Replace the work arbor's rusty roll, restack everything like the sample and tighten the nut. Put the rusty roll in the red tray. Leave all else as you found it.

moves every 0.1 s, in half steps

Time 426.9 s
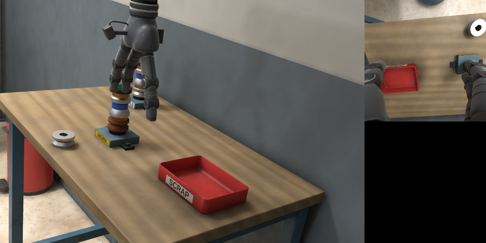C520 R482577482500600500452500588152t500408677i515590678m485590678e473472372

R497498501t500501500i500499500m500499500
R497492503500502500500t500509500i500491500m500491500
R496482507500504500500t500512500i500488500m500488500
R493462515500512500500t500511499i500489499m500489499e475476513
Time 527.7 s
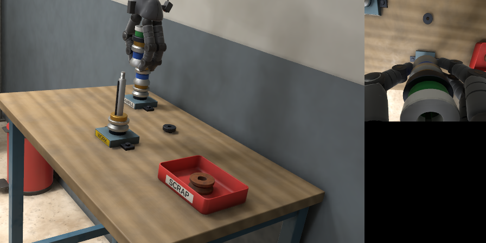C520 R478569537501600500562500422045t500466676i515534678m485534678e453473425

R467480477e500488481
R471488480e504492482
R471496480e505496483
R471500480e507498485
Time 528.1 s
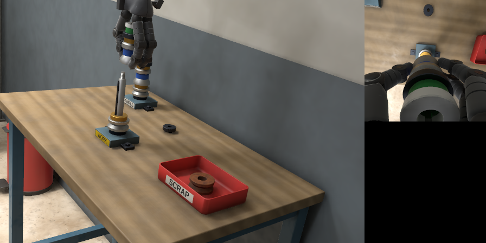C520 R472568532500600500562500422045t500466676i515534678m485534678e454470420

R478504485e509504490
R486508491e511508497
R492514498e511512504
R496516501e510514507
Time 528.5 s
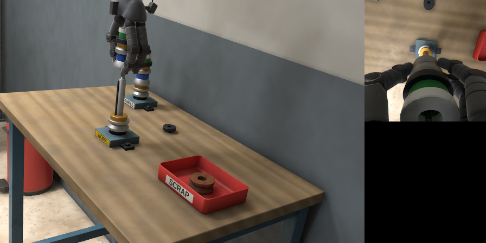C520 R469572530500600500562500422045t500466676i515534678m485534678e457471418

R497514501e508512507
R497510501e507510504
R496508501e507510504
R496504499e505508506
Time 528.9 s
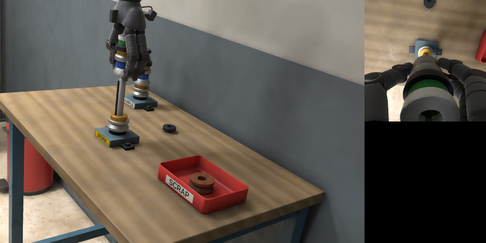C520 R469576530500600500562500422045t500466676i515534678m485534678e459473418

Re501504504
hold
R496490501
hold
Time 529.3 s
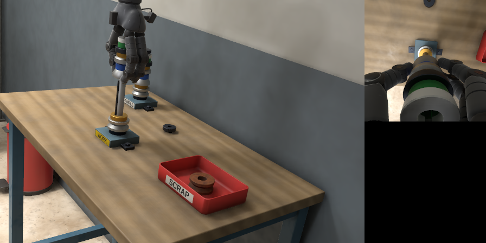C520 R469577530500600500562500422045t500466676i515534678m485534678e459474418

hold
hold
R497492501
hold
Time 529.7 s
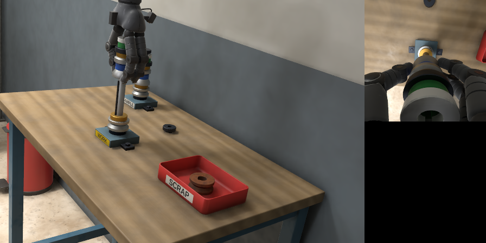C520 R469577530500600500562500422045t500466676i515534678m485534678e459474418

hold
hold
R496492501
R496496501
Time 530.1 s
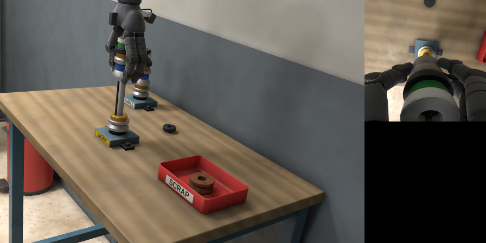C520 R469578530500600500562500422045t500466676i515534678m485534678e459474418

R497500501
R497502501
R498502499
R498502499
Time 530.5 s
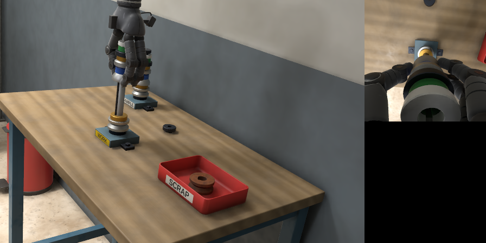C520 R469580530500600500562500422045t500466676i515534678m485534678e460475418

R497502501
R496500501
R496500501
R497502501
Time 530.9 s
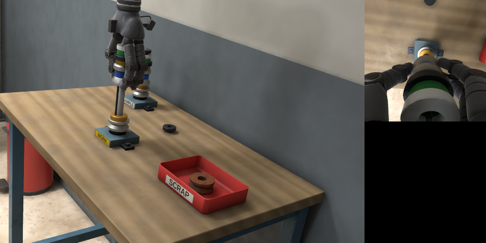C520 R469582530500600500562500422045t500466676i515534678m485534678e461476419

R497502501
R497502501
R497504501
R497502501
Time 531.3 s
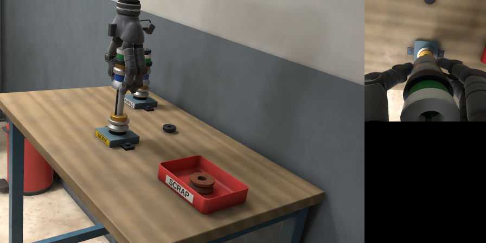C520 R469585530500600500562500422045t500466676i515534678m485534678e462477419

R497502501
R497502501
R497502501
R497500501
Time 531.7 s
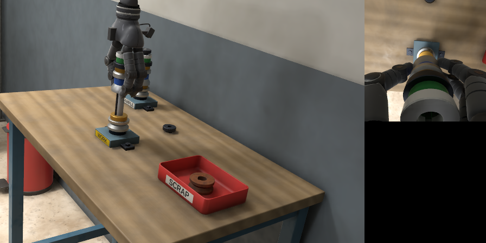C520 R469587530500600500562500422045t500466676i515534678m485534678e463479419

R497500501
R497502501
R497502501
R497502501
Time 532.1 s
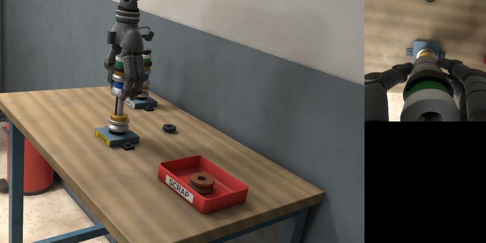C520 R469589530500600500562500422045t500466676i515534678m485534678e464480419

R497502501
R497504501
R497502501
R497502501
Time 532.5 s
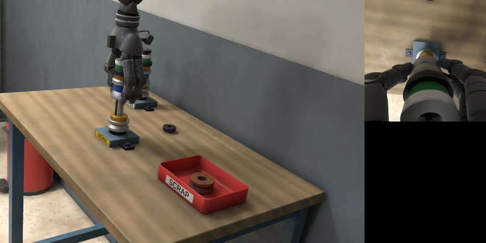C520 R469592530500600500562500422045t500466676i515534678m485534678e465481420

R497502501
R497502501e503506505
R497502501e503506505
R496502501e503506505
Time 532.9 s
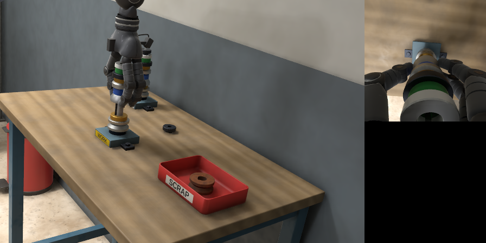C520 R469594530500600500562500422045t500466676i515534678m485534678e466482420

R497502501e503508503
R497502501e503508503
R497502501e503508505
R497502501e505508506
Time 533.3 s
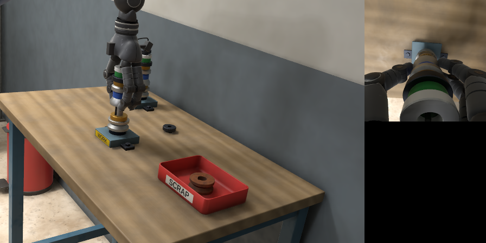C520 R469596530500600500562500422045t500466676i515534678m485534678e467483420

R497502501e505508506
R497502501e505508504
R497502501e503508505
R497502501e503508505
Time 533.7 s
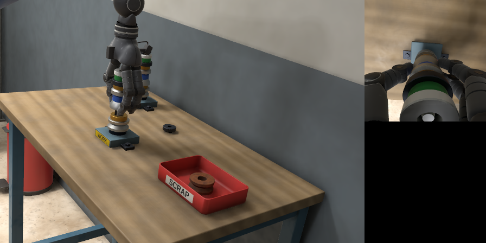C520 R469599530500600500562500422045t500466676i515534678m485534678e468484421

R497502501e503508505
R497502501e505508504
R497502501e505508504
R497502501e503506505
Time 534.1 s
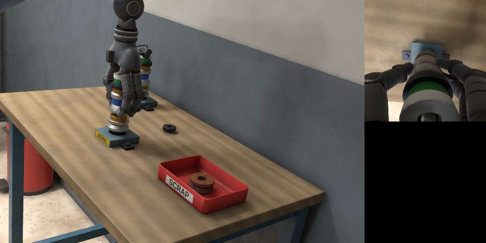C520 R469601530500600500562500422045t500466676i515534678m485534678e468486421

R497502501e503508505
R497500501e503508503
R497500501e505508504
R497502501e505508506
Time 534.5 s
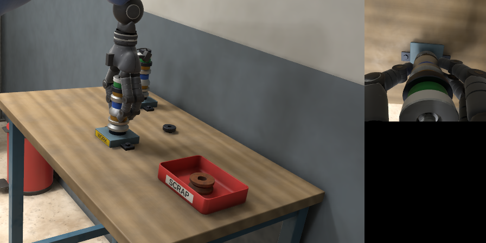C520 R469603530500600500562500422045t500466676i515534678m485534678e469487422

R497500501e503506505
Re501504503
R497492501
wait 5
R497498501t500510497i500492498m500492498
R497496501t500499500i500499500m500499500
Rt500498500i500501500m500501500
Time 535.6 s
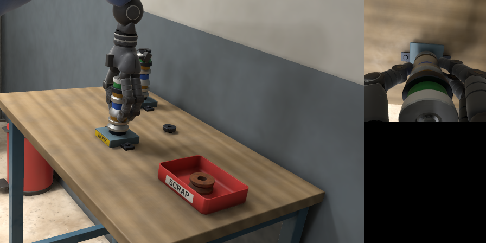C520 R469603530500600500562500422046t500465676i515534678m485534678e469487422

R496494501t500498500i500503500m500503500
Rt500497500i500504500m500503500
R496496499t500493500i500508500m500507500
R498496499t500491501i500509500m500509500
